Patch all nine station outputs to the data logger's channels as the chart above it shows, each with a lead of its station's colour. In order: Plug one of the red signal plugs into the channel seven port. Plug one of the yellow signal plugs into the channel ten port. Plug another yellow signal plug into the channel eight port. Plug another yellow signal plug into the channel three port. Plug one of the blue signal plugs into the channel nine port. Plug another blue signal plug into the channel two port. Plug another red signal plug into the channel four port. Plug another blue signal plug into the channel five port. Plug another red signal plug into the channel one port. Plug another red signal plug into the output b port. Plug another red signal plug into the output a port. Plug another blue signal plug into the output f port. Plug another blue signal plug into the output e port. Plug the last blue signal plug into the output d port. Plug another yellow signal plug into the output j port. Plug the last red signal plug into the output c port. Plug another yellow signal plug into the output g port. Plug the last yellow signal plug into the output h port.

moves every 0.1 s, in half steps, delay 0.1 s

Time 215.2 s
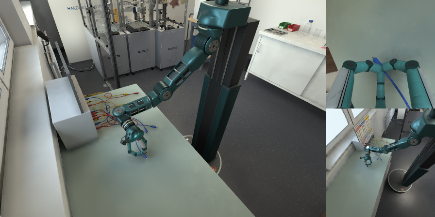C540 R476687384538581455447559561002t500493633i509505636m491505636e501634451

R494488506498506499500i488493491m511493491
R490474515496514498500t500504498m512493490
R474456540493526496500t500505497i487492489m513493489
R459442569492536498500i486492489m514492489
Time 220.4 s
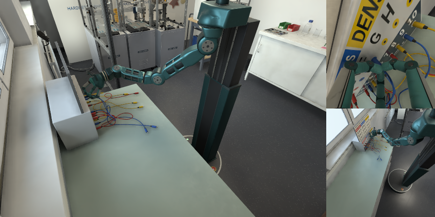C540 R384661473441573465562569537001t500495632i509505637m491505637e494634490

R497498496
R501498498
R503498499
R502498501
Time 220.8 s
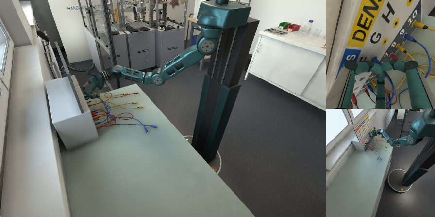C540 R384661473441573465562569537001t500495632i509505637m491505637e495635490

R502498501
Rt500508495i482490484m518490484
hold
R504498502t500507496i483490485m516491485
R505500503t500499499i491495491m508495491
R507500504t500491502i502501497m498501497
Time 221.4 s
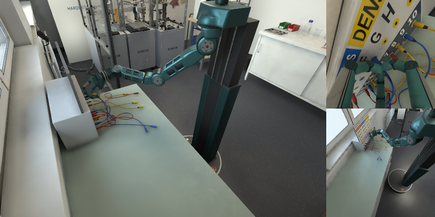C540 R385661473441573464562569538001t500495633i509505638m491505638e495635490

Rt500487504i507504499m493504499
Rt500489504i508505500m492505500
hold
Rt500498500i503501501m498501501
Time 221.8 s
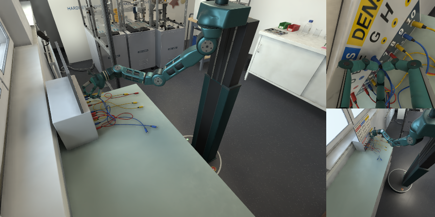C540 R386661473441572464562569538016t500483636i514508636m486508636e496636491

R500500500t500496499i503502500m497502500
R504498502t500493500i505503500m495503500
R512490504i505503500
R519480508
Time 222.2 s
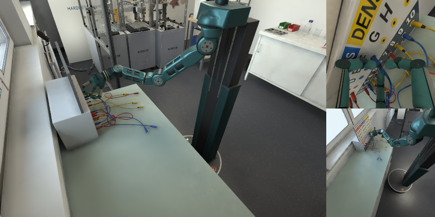C540 R386661473441573464562569537026t500479636i518511636m482511636e496636491

R531470510503494499500
R547466509509486496500
R568470496515478492500
R597482473519470490500
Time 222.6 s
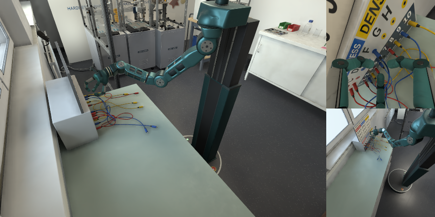C540 R393655475443574464561567543033t500475637i522513637m479512636e499640492

R613496454521468486500
R619510439523468483500
R618522432523468483500
R615532430522470485500
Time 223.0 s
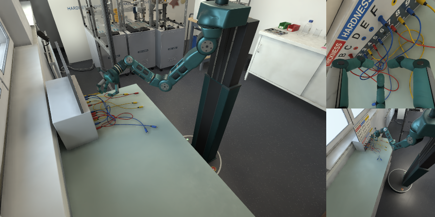C540 R417654467458584466554553565034t500475637i522513637m478512636e507647489

R613540429522470485500
R613546429521470482500
R610550430521470482500
R609554429523470483500
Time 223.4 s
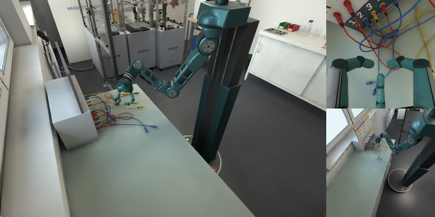C540 R442662452475593474543535583034t500475637i522513637m478512636e517653482

R603556431522470485500
R597556434520470484500
R583554443519470485500
R566550454518474487500
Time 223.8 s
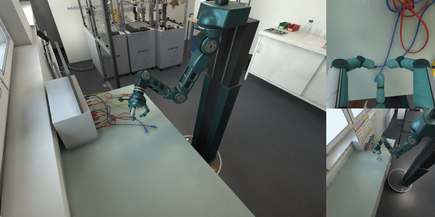C540 R465675437491599486526516595034t500475637i522513637m478512636e528658474

R544544469516480491500
R526534482513484493500
R511520492509490496500
R502508496
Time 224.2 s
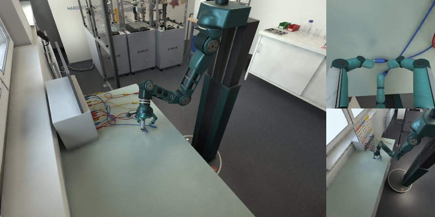C540 R476684430499600498510502599034t500475637i522513637m478512636e532659471

hold
hold
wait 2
R499500502
hold
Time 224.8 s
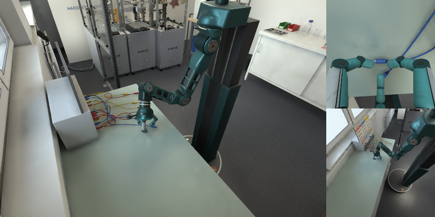C540 R477685430500600500509500600034t500475637i522513637m478512636e532659470

hold
hold
R497508501
R496518500
R494524499500502500500
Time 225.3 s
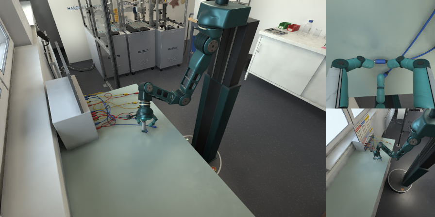C540 R476686430500600500509500600034t500475637i522513637m478512636e532659470

R496524500
R497524501
R500524500
R500518500
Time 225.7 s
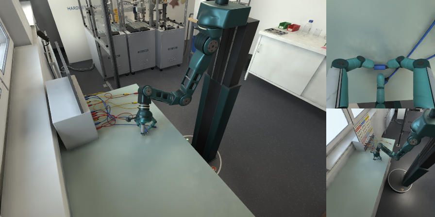C540 R475691430500600500510500600034t500475637i522513637m478512636e533659471

R500512500t500504500i497498500m502499500
R500508500t500506500i495497500m504498500
R500508500
Rt500504500i496498500m504498500
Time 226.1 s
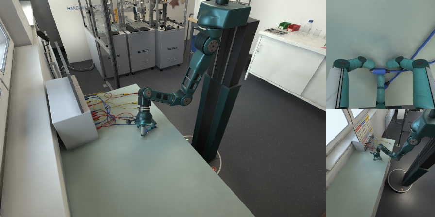C540 R475694430500600500510500600029t500478636i520511636m480512636e534659471

Rt500503500i496498500m504498500
R500502500501500498500i496498500
R500496500t500503501i496498501m504498501
R500492500t500498501i496498501m499500501
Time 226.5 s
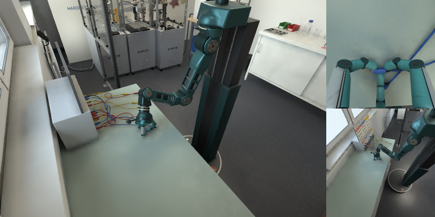C540 R475694430500600500510500600019t500483636i515509636m484509636e534659471

R500488500t500500499i498499498m502499498
Rt500502497i496498495m505497495
Rt500505496i494497494m508495494
Rm507496496
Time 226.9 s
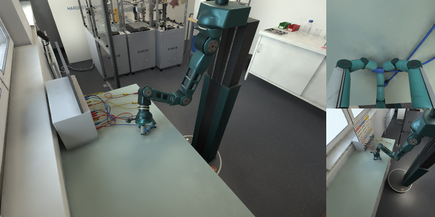C540 R475693430500600500510500600016t500483636i512507635m485509636e533659471

Rt500504498
R498500499500502500500
R489498499500512500500m507496496
R476498494500526500500
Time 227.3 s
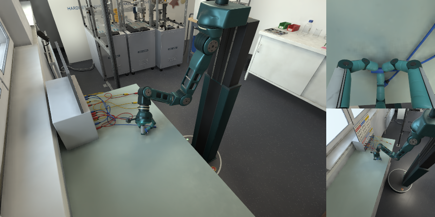C540 R475693430500600500510500599013t500485634i511506634m485508635e533659471

R472500480500534500500
R474504468500534500500
R485506469499526502500m508496496
R496510478499516502500
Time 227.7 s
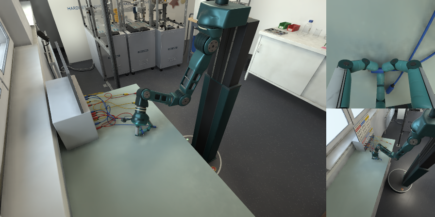C540 R470693426501600500532500595013t500485635i511506634m485508635e531658469

R501506489499508502500
R501502498
R500502500t500502499i495498497m507496496
hold
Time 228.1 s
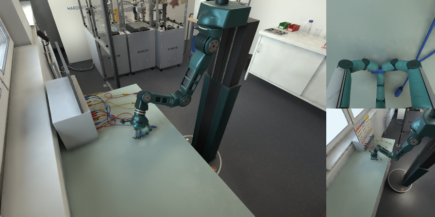C540 R469694423500600500540500592012t500486634i511506634m486508635e531658468

Ri496498498m506497497
Rt500501500i499499499m502499499
Rt500499500i501500500m499500500
Rt500498500i501501500
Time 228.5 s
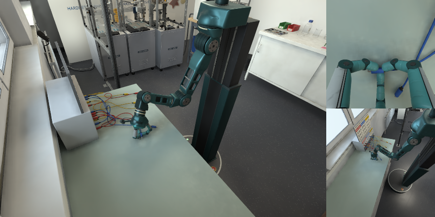C540 R469694423500600500540501592012t500486634i511506634m486508635e531658468

Rt500497500i502501500m499501500
Rt500497500i503501500m498501500
Rt500496500i504502500m496502500
hold
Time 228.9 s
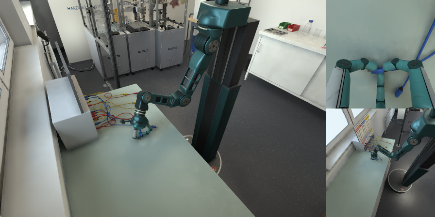C540 R469694423500600500540500592018t500483634i513508634m483510635e532658468

Rt500497501i504502501
Rt500498501i504502501m500500501
Ri503502501m500500501
Rt500499501i502501501
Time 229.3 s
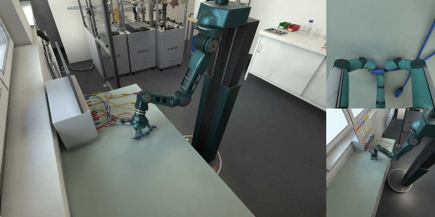C540 R469694423500600500540500592025t500479635i517510635m481511636e532658468

Rt500499501
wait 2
R500490500t500504500i497499500m503498500
R500478500t500505498i495497497m506497497
R500468500t500502500i499499500m501499500
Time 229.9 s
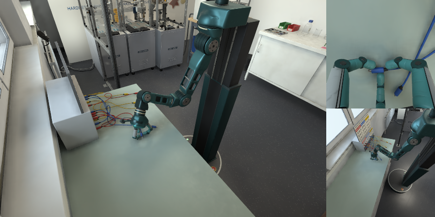C540 R469693423500600500540500592024t500480636i518510636m482510636e531658468

R500460500498498499500t500502499i497498499m503498499
R498456504488490501500t500505497i493496496m507496496
R500456509477478501500t500501500i499499500m501499500
R501460519464466503500t500498502i502501502m498501502
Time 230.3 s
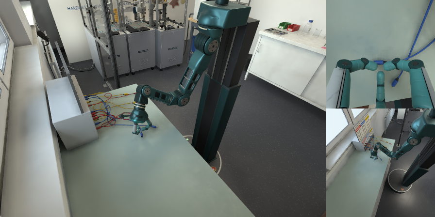C540 R469684423499600493534506594013t500485634i512507633m488507633e529657468

R502466526455456503500
R501496528452452504500
R498526524452454504500
R497536514458464502500
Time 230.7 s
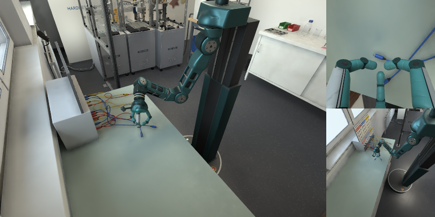C540 R469680428504592461502538592020t500481637i515509636m484509636e528658475

R495532504468474501500
R496524498478482502500
R500514496487488502500
R501508498
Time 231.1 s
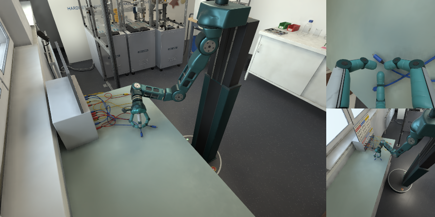C540 R469686428511582443485558580020t500481637i515509636m484509636e526657479

hold
R500500500500500500500
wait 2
R504516488501498498500
R505530478
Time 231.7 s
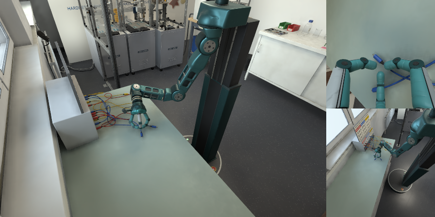C540 R469686428512581442484559579020t500481637i515509636m484509636e525657479

R505530478
R502524483t500503500i498499500m502499500
R502516492t500506500i496498500m504498500
R502514496i497498501
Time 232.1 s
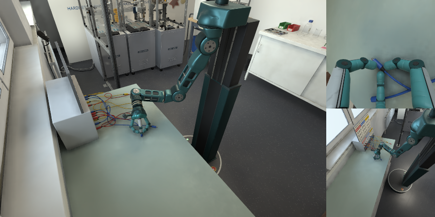C540 R470692424513581443483559579019t500482637i515508636m485509636e525657478

R502514496t500505500i497498501m504498501
Rt500505500i497498501m503498501
R502508496500498500500t500499500i496498501m499501501
R502502496i496498500
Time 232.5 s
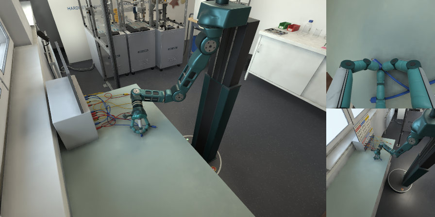C540 R470692424512581443483559579009t500487637i511506636m488507636e525657478

R502498496t500502498i497498498m503498498
R500492500t500505498i496498496m505497497
R500486504t500505497i496498495m506496496
R499482506t500504498i495497495m507496496
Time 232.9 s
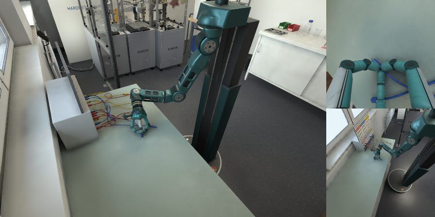C540 R470691423513581443483558579007t500489636i509505637m489507636e525657478

R500478504t500504498i494496495m507496495
R498478504i493496495m508496495
R499486502t500503499i492495495m508495495
Ri491495494m509495494
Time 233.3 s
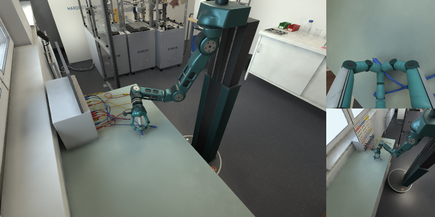C540 R470687424513581443482559579003t500492634i509505636m490506636e525657478

Rt500503498i490494493m510494493
Rt500504498i489494492m511494492
R497496501500504500500i489493491
R488476509497514501500t500505497i488493490m512493490
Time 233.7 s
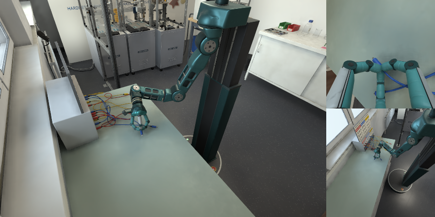C540 R470686424513581443482559579002t500493633i509505637m490506637e525657478

R475452521494526499500t500505497i487493490m513493490
R455438537493536501500
R436434552494542503500
R421438558494544503500t500505497
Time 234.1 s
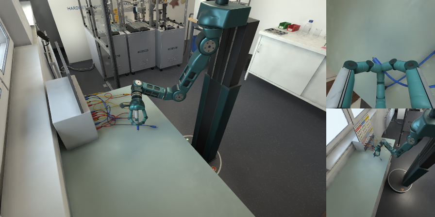C540 R464677429502579439497561579002t500494633i509505637m490506637e526657480

R413442560494544503500t500506496i485491488m514492488
R409446560494542503500i486492489m514492489
R406450561495542504500t500507495i484491486m515491487
R406456561495542504500t500506496i486492488m514492488
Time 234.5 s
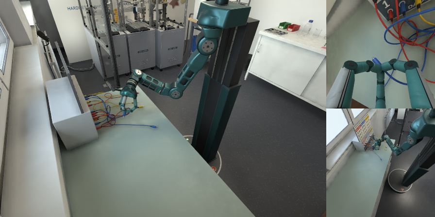C540 R444664442479576438521565573002t500494633i509505637m490506637e521655485

R404462560494542503500t500507496i484491487m515491487
R401476562494544503500t500508494i483490484m517490485
R397488560496548503500t500509494i482490484m518490484
R400502555497548501500
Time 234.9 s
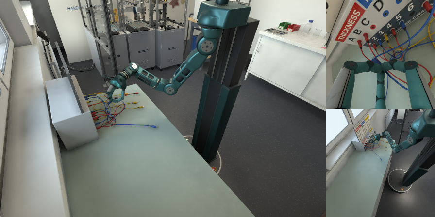C540 R422656456459572444541569560001t500494634i509505637m490506637e514651489

R406516545499546502500
R419524529499540502500
R437528516499534502500
R458524502499524502500
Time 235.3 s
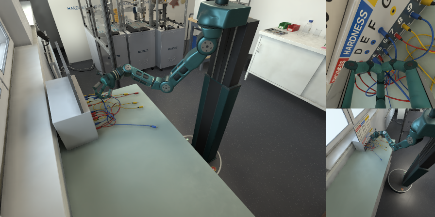C540 R401658467443571459558570541001t500495633i509505637m490505637e508647488

R476518494502514501500
R490510493502508501500t500508495i483490485m516491486
Rt500505497i486492489m513492489
hold
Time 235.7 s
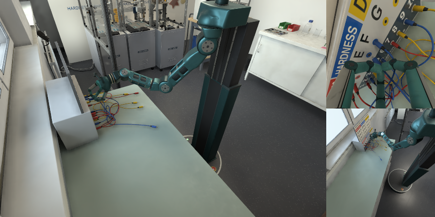C540 R395661467438571467562571533001t500495633i509505638m490505637e506646486

hold
hold
hold
R498500499499498502500
R493500496499496502500
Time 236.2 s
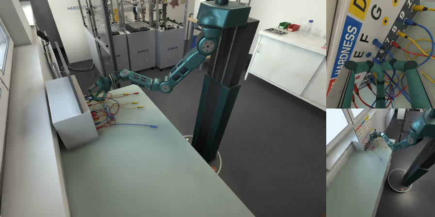C540 R395662467437571467562571533001t500494634i509505638m490505637e506646486

R489498494498494504500
R490496493
R491498495497498501500
R491500495
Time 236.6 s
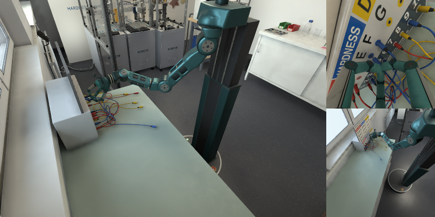C540 R393661466437569464560572534001t500494634i509505638m490505637e505645486

R491500495
R492500493
R490498493t500507496i485491487m515491488
R489498492t500508495i483490485m516491486
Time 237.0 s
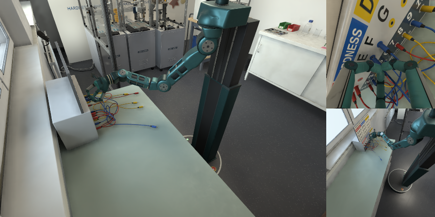C540 R392661465437569463560573534001t500494634i509505638m490506637e503644486

R487500491t500509494i482489484m518490484
R484502487i482489483
R483500486
R483500484
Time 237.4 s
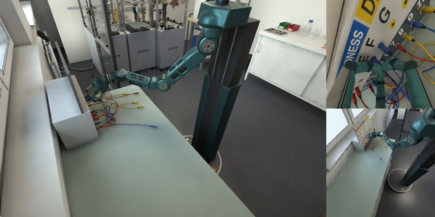C540 R390661465437569464560572534001t500495633i509505638m490506637e502643486

R484502487
hold
R492498494
R496498495
